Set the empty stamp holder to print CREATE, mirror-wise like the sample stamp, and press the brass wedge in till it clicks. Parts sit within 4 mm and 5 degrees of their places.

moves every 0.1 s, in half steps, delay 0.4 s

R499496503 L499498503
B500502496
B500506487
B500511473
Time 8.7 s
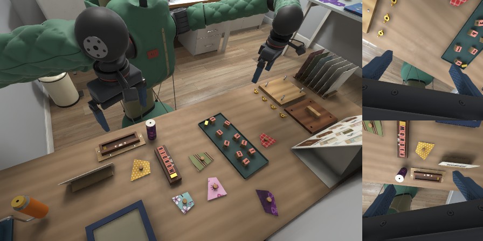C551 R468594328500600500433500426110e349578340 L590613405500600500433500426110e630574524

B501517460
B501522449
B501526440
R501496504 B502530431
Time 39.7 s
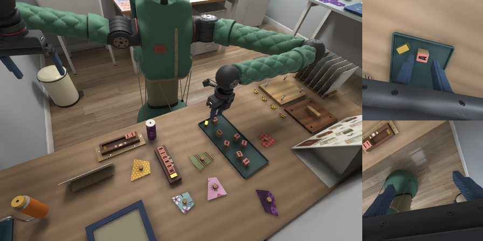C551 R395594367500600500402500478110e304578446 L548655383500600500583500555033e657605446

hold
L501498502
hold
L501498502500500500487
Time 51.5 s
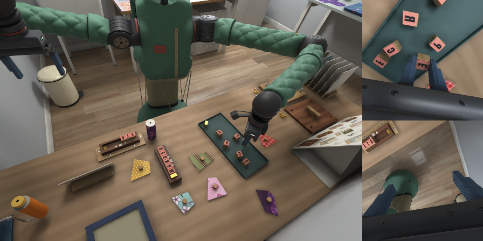C551 R395594367500600500402500478110e304578446 L574652352500600500540500592023e656598447

L395470499500480500500e439478433
L395478499500480500500e437482434
L390486498499480503500e432484434
L390490498499480503500e429486435
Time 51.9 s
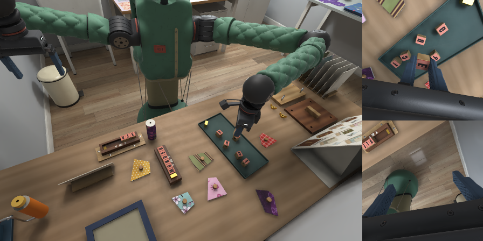C551 R395594367500600500402500478110e304578446 L557638351500600500527500596023e647589437

L390494498500480500500e422488433
L390496498500480500500e418490435
L389498501503480501500e414490436
L394498501507482502500e414494441
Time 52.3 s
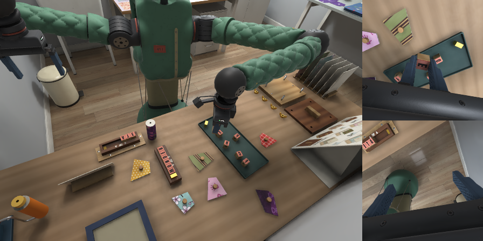C551 R395594367500600500402500478110e304577446 L534635350500600500512500599023e634585424

L391496500507480502500e407496441
L393498500507480502500e407500445
L392496502507480502500e404500449
L390498503507480502500e400504450
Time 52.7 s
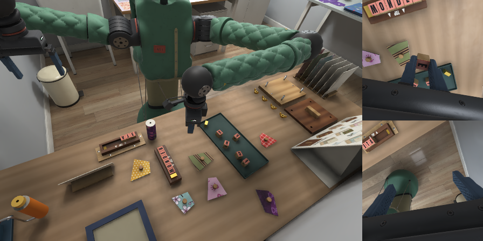C551 R395594367500600500402500478110e304577446 L510635350500600502497498600023e617581411

L389498501505480502500e400506454
L391504500506480504500e401510458
L396510501506482504500e402514462
L394518501508480504500e401520464
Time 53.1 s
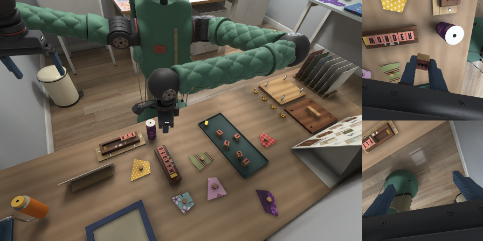C551 R395594367500600500402500478110e304577446 L487635349499600508483492598023e598580401

L396530501507480502500e403528468
L404540500505480502500e410536472
L430550501503484503500e434540478
L456556502501486502500e455542483
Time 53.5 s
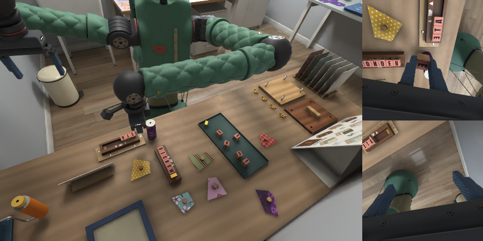C551 R395594367500600500402500478110e304577446 L463637348496599513469487594023e578581394

L479548501e474536488
L494536502e486530492
L501522502e490518495
L503514503
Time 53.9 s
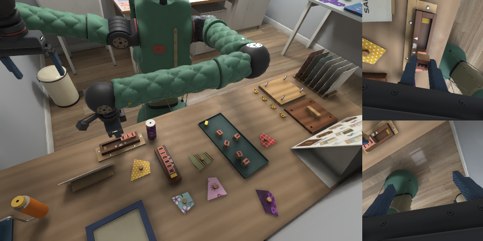C551 R395594367500600500402500478110e305577446 L445647348493598516457483589023e565587389

L501504504
hold
hold
L503496501
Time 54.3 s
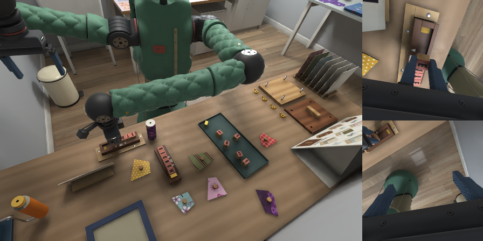C551 R395594367500600500402500478110e305577446 L443654348492599515455483588023e564590389

hold
hold
L501498504
L503502503501498502500
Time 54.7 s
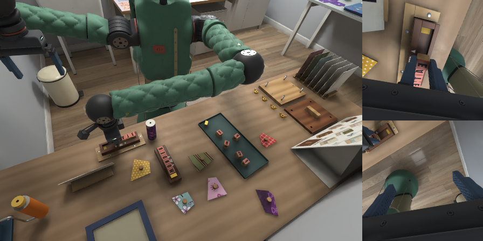C551 R395594367500600500402500478110e305577446 L443655348493599515455483588023e564590389

L505506502
L505506502
L503504501497500499500
L503502501495500498500
L503500503492500495500
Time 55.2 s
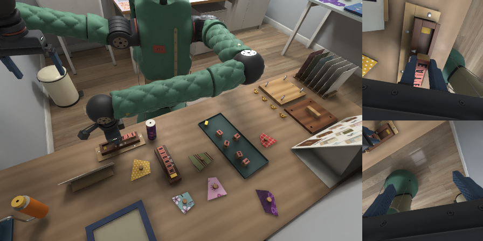C551 R395594367500600500402500478110e305577446 L444656348492598516454482587023e565591389

L503500503486500492500
L501502504482500492500
L502504506482500492500
L504506505487500494500
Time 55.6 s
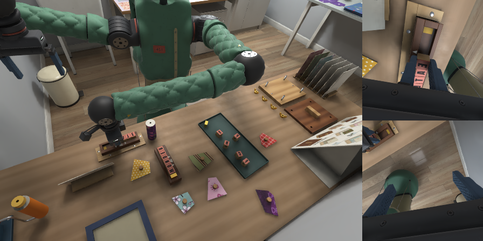C551 R395594367500600500402500478110e305577446 L444657348493599513454485587023e565590389

L504504505492500496500
L506504504
L504502505
hold
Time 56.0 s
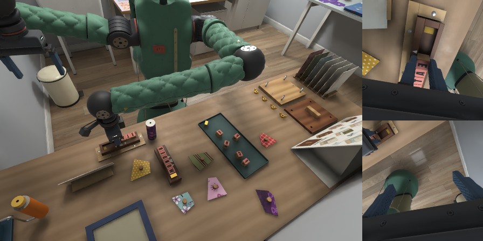C551 R395594367500600500402500478110e305577446 L444658349499600502453498589023e563585390

hold
L501498502500500500513
hold
hold
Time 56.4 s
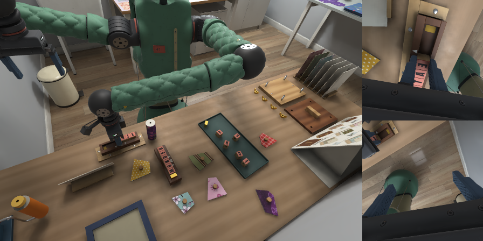C551 R395594367500600500402500478110e305577446 L445659349500600500454500589023e563585390

hold
L503494503
L503480503e489494500
L503462503500496500500
L520436503500478500500
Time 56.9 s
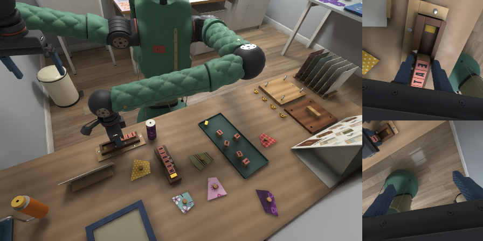C551 R395594367500600500402500478110e305577446 L445660349500600500454500589036e563585390

L546420502500456500500
L575420502500444500500e554452525
L595436503500442500500e569456530
L608450502500440500500e581464534
